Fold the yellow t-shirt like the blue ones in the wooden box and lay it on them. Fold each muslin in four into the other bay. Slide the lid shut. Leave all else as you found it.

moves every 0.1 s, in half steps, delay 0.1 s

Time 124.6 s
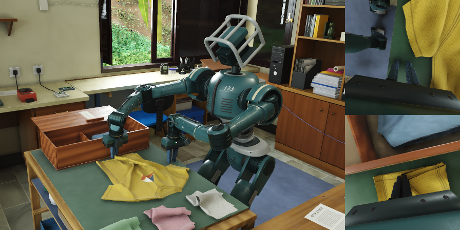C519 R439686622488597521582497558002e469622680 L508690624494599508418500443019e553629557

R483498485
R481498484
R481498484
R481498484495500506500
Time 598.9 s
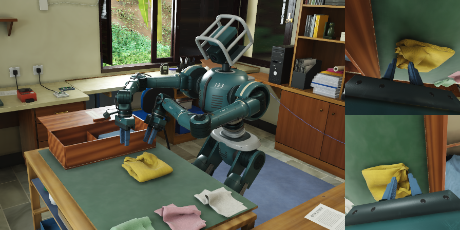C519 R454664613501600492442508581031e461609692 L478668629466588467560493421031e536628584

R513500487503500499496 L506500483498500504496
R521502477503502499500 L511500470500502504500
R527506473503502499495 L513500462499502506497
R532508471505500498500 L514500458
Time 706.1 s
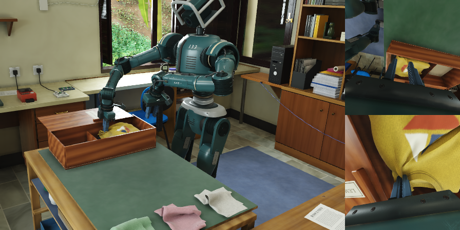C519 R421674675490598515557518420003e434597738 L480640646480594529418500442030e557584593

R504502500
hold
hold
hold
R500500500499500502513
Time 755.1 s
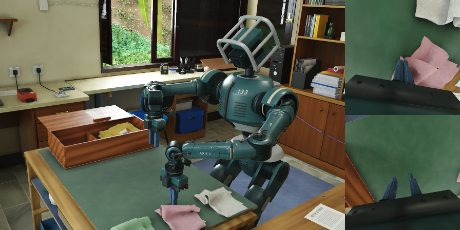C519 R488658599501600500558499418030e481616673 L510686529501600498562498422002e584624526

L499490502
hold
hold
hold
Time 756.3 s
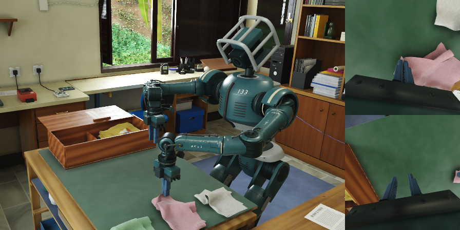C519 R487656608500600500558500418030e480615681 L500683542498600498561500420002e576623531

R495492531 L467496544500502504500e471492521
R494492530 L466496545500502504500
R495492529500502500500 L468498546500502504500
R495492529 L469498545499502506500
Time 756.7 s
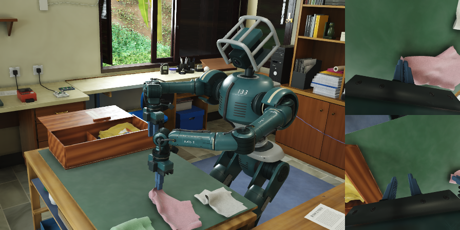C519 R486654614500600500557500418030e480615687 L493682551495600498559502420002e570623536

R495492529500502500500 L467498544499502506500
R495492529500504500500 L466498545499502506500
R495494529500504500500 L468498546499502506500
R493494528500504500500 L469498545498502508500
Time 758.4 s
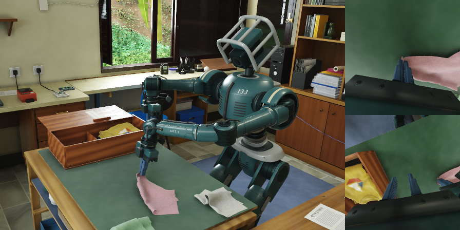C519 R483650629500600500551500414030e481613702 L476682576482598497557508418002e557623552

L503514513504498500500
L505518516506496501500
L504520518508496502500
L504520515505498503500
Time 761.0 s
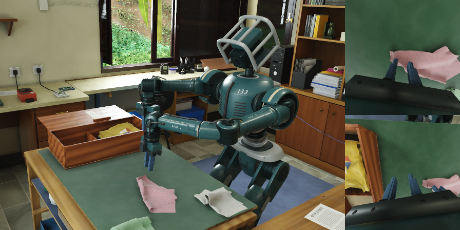C519 R479652623500600500581500442033e480614696 L484673574492600500542504409027e560619547

R494508477502466501500e497500479 L523484471497532496500
R495512475500466500500e497502474 L524488470497532496503
R493512474500466500500 L524494470497532496500e520490474
R494510472499466502500 L523496471499532497500
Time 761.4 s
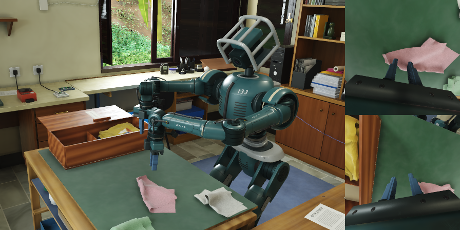C519 R477655618500600500593500464033e480614691 L490670567494600499519500402030e564617541

R494512472499466502500 L522496473501532498500
R495516470500468500500 L522500473499530497500
R495516470502468501500 L522502471499530497500
R494516468502466501500 L522502473499532497503
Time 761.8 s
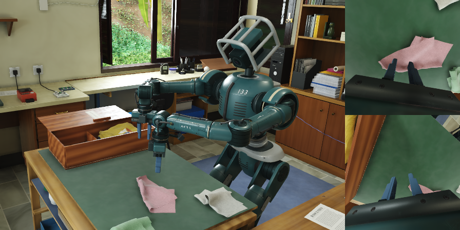C519 R476657612500600500599500489033e480615685 L494669561495600500495500400030e569617536

R496518464499466502500 L522502473501532498500
R497520462499468502503 L522502473501532498504
R497520462500468500500 L523502471499534497500
R497522461500468500500 L523502471499534497500
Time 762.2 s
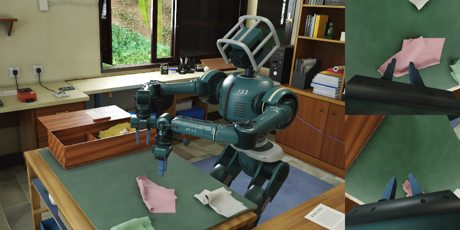C519 R475661604500600500599500514036e480616677 L499670555497600501471500404034e574617532

R498524459500468500500 L522504471499534497500
R499524457499468502500 L522506471499534497500
R500524455499468502500 L523508471499534497500
R500526455500468500500 L523508471499536497500e522492484
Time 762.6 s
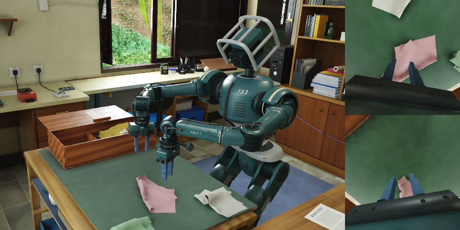C519 R475666595500600500593500537036e482618668 L504671549499600501447500415034e578617528

R501526458502470501500 L521508472499534497500e521492486
R502522461499474502500 L517508475498530499503
R501516467499480502500 L513508482500524500500
R500512478500486500500 L509506487500516500500
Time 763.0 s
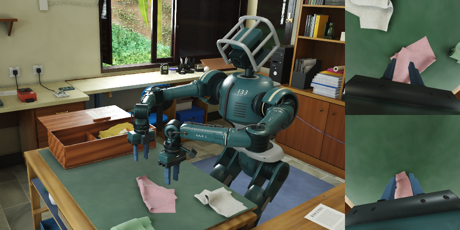C519 R475671587500600500584500555036e484619661 L508672544500600500430500428035e581616526

R499508488500492500500 L505502494500508500500
hold
L500500500
hold
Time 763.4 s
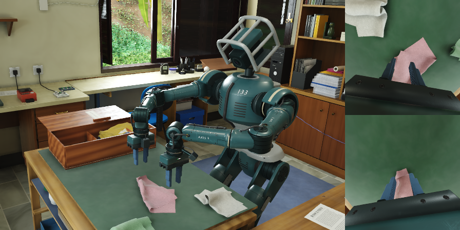C519 R475673584500600500580500560036e486620658 L509673542500600500425500434037e583617525

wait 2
R501506498500498500500 L499508497500502500500
R502514496500494500496 L497516496500506500497
R504526493500490500500 L496526496498508499500
R504532493500488500497 L494532495498508499500
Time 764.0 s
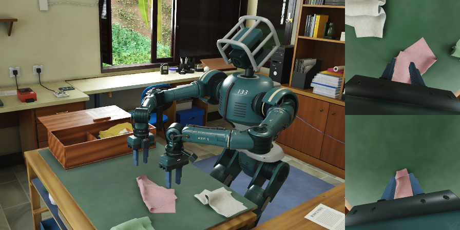C519 R475674583500600500578500562034e486621658 L509675542500600500424500436036e583618526

R504538493500490500500 L494538495500506500500
R501540494499492502500e504510496 L496540496500504500500
R502540496 L499538497
R500534500500498500500 L499532497
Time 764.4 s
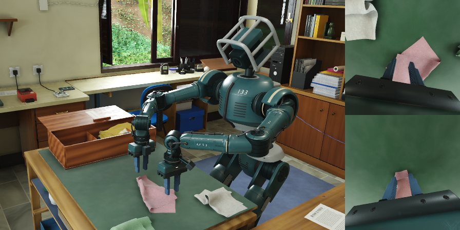C519 R476682582500600500574500568031e487624656 L508682541500600500421500439034e582621527

R500528500 L500526500
R500520500 L500518500
R500510500 L500508500
L500502500
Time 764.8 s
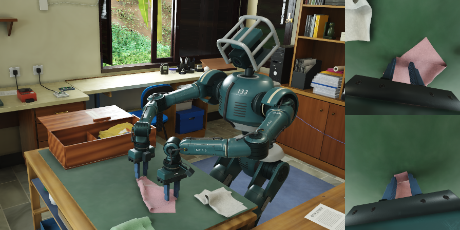C519 R476689582500600500573500568031e488627656 L508688540500600500421500439034e581624528

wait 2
R500500500
hold
L500502500
R500504500 L500504500
L500504500
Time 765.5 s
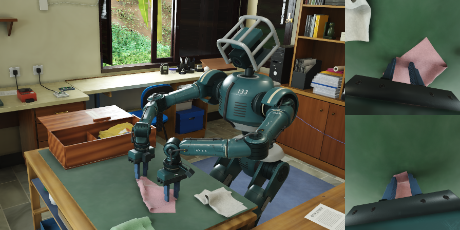C519 R476689582500600500573500568031e488627656 L508689541500600500421500439034e581624528

R500506500 L500504500
L500506500
R500506500 L500506500
L500506500
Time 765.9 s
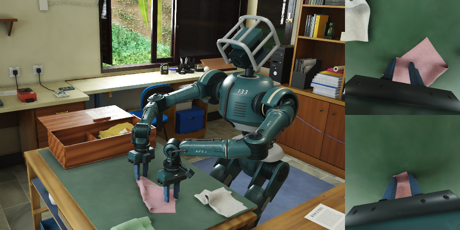C519 R476690582500600500573500568031e488627656 L508689541500600500421500439034e581624528

R500506500 L500508500
R500506500500500500492 L500506500500500500492
hold
hold
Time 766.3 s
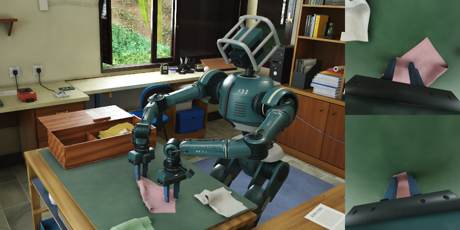C519 R476690582500600500573500568023e488627656 L508689541500600500420500439026e581625528

hold
R498506499500500500494 L501506498500500500493
hold
hold
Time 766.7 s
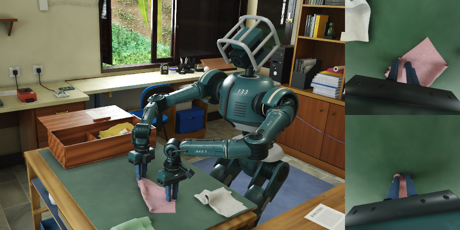C519 R476690582500600500573500569018e488627656 L508689541500600500420500440020e581625528

hold
R498504499500500500494 L499506497500500500493
hold
R500506500
hold
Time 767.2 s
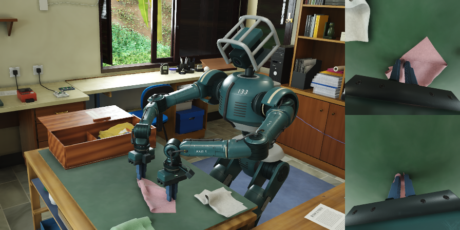C519 R476690582500600500573501569012e488627655 L508689541500600500420500440013e581625528

R500506500500502500496 L499508497498500499495
hold
L500506500
hold
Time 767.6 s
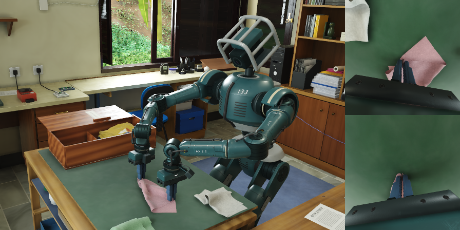C519 R476690582500600499573501568006e488627656 L508689541500600500420500440006e581625528

R499506502500500500495 L500506500500500500495
hold
hold
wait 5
R499506502503500499500
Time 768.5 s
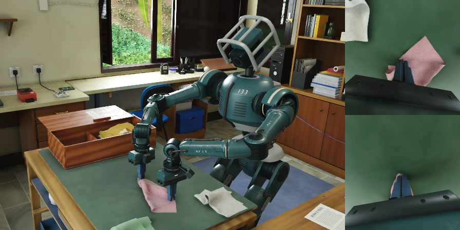C519 R476690582499600499573501568001e488628656 L508689541500600500420500440002e581625528

hold
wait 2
R499500502 L500502500
R499496502 L500498500
R498492499 L500492500
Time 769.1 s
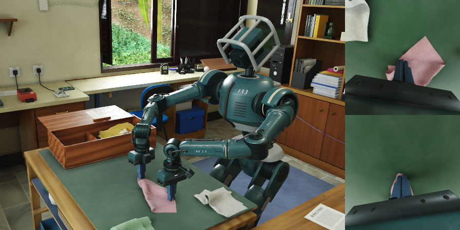C519 R476690582500600500573500568001e488627656 L508689541500600500420500440002e581625528

R500488500 L502488501
R500488500 L501488498
R500488500 L500488500
R500488500 L500488500
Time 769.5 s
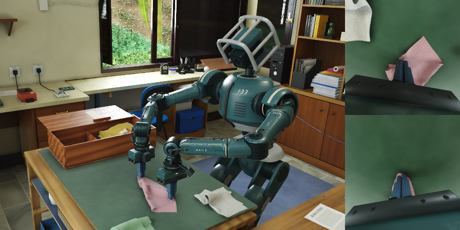C519 R476688582500600500573500568001e488626656 L508687541500600500420500440002e581623527

R500488500 L500488500
R500488500 L500488500
R500488500 L500488500
R500490500 L500490500
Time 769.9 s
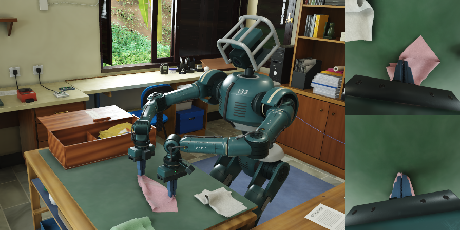C519 R476685582500600500573500568001e487625656 L508684541500600500420500440002e582622527

R500490500 L500490500
R500488500 L500488500
R500488500 L500488500
hold
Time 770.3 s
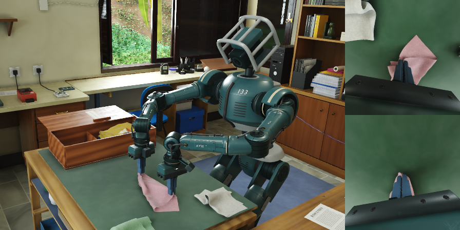C519 R476683582500600500573500568001e487624656 L508682541500600500420500440002e582621527

hold
R500500500
hold
R500498500 L500498500
R501490503499500502500 L499490502
R500480504496502503500 L498480504499500502500
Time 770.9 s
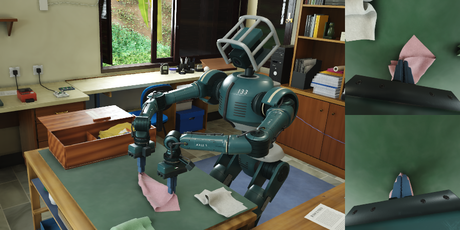C519 R476682582500600500573500568001e487624656 L508681541500600500420500440002e582621527

R501468507496504503500 L499468506497500505500
R502458510496504503500 L498460508496500504500
R503448513496506504500 L499452511496502504500
R502442514495506506500 L498446513496502507500
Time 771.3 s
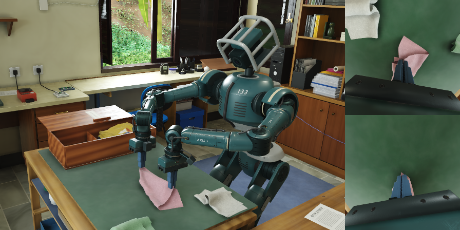C519 R476676583497600498575503566001e485621659 L508675542498600498420497440002e582619526

R503442517494506508500 L498442513495502509500
R504442515494506508500e488470528 L498442513494502508500e504468497
R504442515494506508500e490468524 L500442513494502508500e506468496
R503442517494506508500 L501444512494502508500e504472496
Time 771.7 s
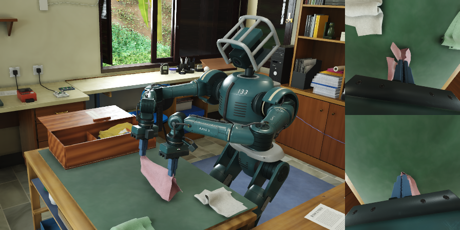C519 R477661587490599493578512562001e482614666 L507661545491599493420489442002e584611525

R504448515494506508500 L501448512494502508500e504476497
R504454513495506506500 L501452512494500508500e503474499
R504464511496504504500 L500464509495500506500
R503474508496504504500 L499476506497500505500
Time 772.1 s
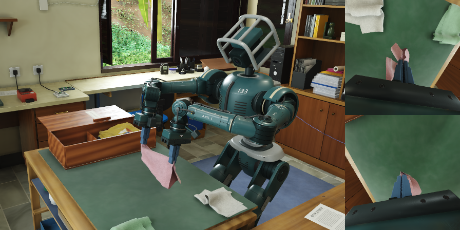C519 R477651590485598489579519558001e481610670 L508650547485598489420481443002e585606524

R500486504 L500486504
hold
R498500499
L498500499
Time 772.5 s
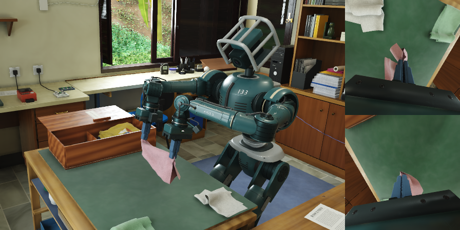C519 R478648591483598487580521556001e481609671 L508648548483598488420479443002e585606524

hold
hold
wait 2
L500500500500502500528
hold
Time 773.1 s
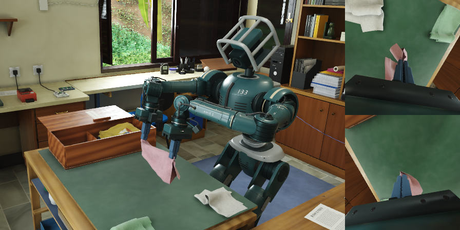C519 R477648591483598487580521556001e481609671 L507648548483598488420480443002e585606524

hold
hold
hold
hold
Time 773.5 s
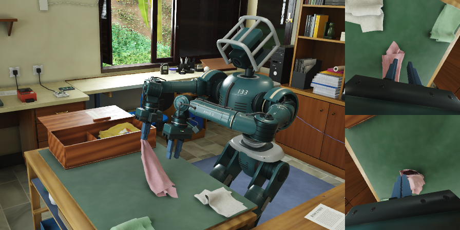C519 R477648591483598487580521556001e481609671 L507648548483598488420480444030e585606524

hold
hold
hold
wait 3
R496488498499500502500 L503498499
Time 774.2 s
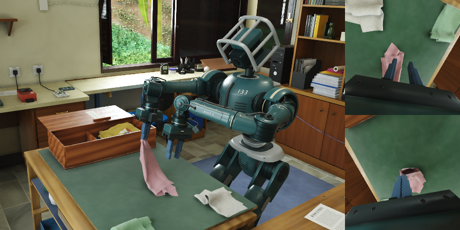C519 R477648591483598487580521556001e481609671 L507648548483598488420480444030e585606524

R493472496498500504500 L505496498502500501503
R490456493496500507500 L507492495506500501500
R487446491493500510500 L511492492510500503500
R481434488492500512500 L514490489513500505500
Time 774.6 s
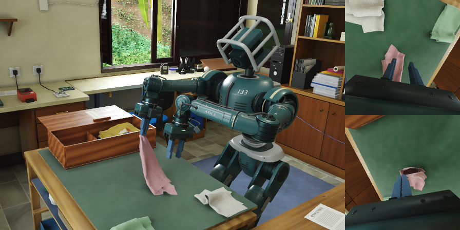C519 R475640590478596484579527556001e481605670 L509647547482598492420481443033e587606523

R478428487492500512500 L516490486515500505500
R479426485492500512500 L517490484518500505500
R477426484492500512500 L516490481519500503500
R475428483492500512500 L517488475521502504500
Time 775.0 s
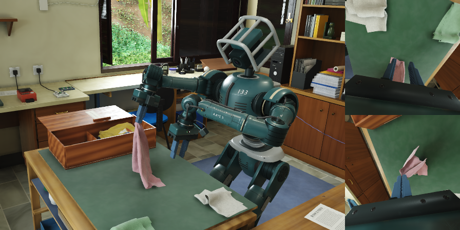C519 R470624586470593479576536554001e483598668 L513644543479598505421486441033e594608519

R474428480491502513500e510462489 L521490472523502507500
R474428480491500513500e512456486 L522490469525502508500
R474430480492500512500 L523490467528504507500
R473436482492500512500 L523490467529504505500
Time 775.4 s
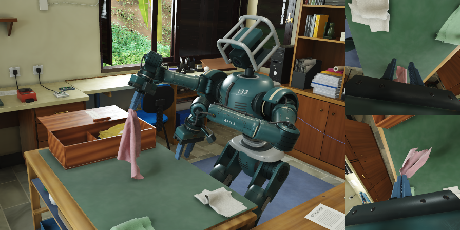C519 R465609582463589473572546551001e485590665 L517642537474594523420493440033e603611516

R473442482493500510500 L522492469528504507500
R480454486495500509500 L519494476521504506500
R485468490496500507500 L513496482515502505500
R491484495 L507498490508502502500
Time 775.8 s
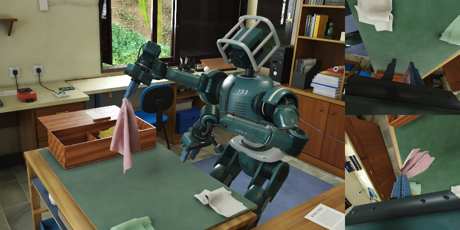C519 R460599579457585470569552550001e487585662 L521640531471587539419499442033e609614515

L502498496
L498500499500500500500
hold
L500500500
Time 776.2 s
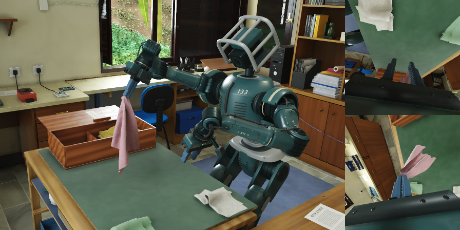C519 R460598579457585470569553549001e488585662 L521640531471587540418500442033e609614515

hold
hold
hold
hold
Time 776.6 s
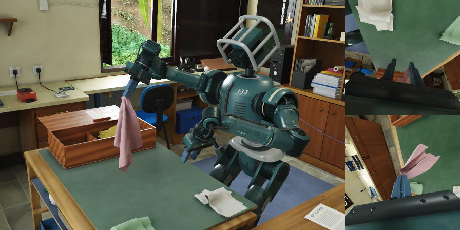C519 R460598579457585470569553549001e488585662 L521640531471587540418499442033e609614515

hold
hold
hold
hold
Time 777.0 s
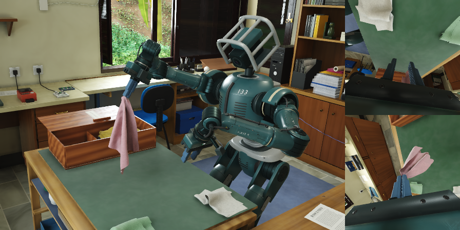C519 R460598579457585470569553549001e487585662 L521640531471587540418499442033e609614515

hold
hold
hold
hold
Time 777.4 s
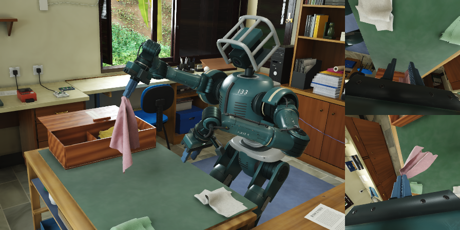C519 R460598579457585470569553549001e487585662 L521640531471587540418499442033e609614515

hold
hold
hold
hold
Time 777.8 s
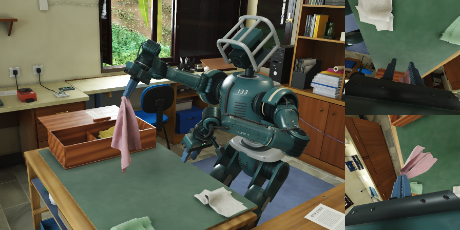C519 R460598579457585470569553549001e487585662 L521640531471587540418499442033e609614515

hold
hold
hold
hold
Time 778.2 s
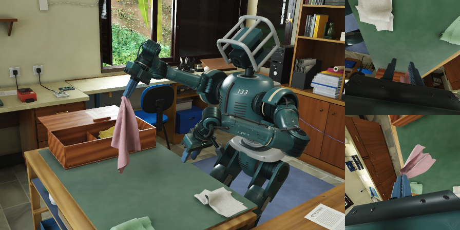C519 R460598579457585470569553549001e487585662 L521640531471587540418499442033e609614515

hold
hold
hold
hold
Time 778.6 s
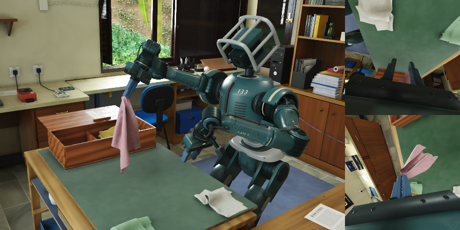C519 R460598579457585470569553549001e487585662 L521640531471587540418499442033e609614515

hold
hold
hold
hold
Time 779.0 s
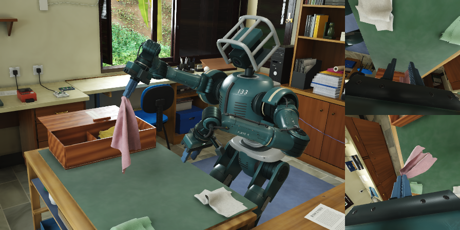C519 R460598579457585470569553549001e487585662 L521640531471587540418499442033e609614515

hold
hold
hold
hold
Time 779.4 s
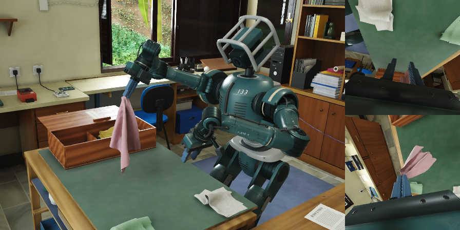C519 R460598579457585470569553549001e487585662 L521640531471587540418499442033e609614515

hold
hold
hold
hold
hold
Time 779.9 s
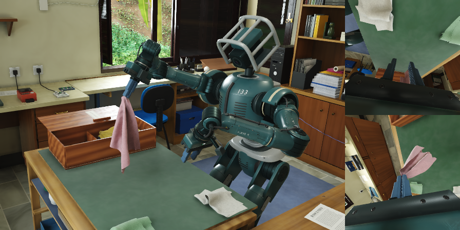C519 R460598579457585470569553549001e487585662 L521640531471587540418499442033e609614515

hold
hold
hold
hold
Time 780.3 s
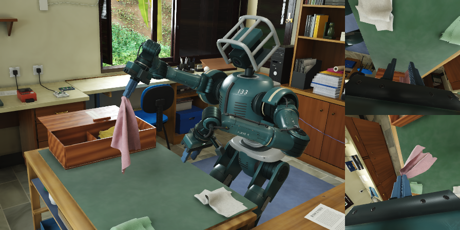C519 R460598579457585470569553549001e487585662 L521640531471587540418499442033e609614515

hold
hold
hold
hold
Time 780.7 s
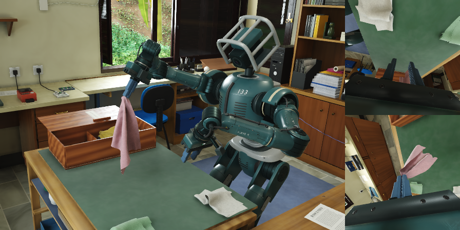C519 R460598579457585470569553549001e487585662 L521640531471587540418499442033e609614515

hold
hold
hold
hold
L495502509504494502500
